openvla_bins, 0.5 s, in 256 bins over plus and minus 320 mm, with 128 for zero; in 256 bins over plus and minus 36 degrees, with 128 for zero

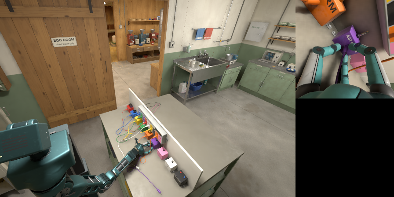R 24 433 1245, 84 -7 54, 54 0 -84, 27, tips 0 -21 153, 18 10 153, -21 12 154. Base. Camera 1943, 3 -83 -56

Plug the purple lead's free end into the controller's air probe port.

115 126 117 128 128 128 49 128 128 128 129 128 128 129 128 128 128 128 128
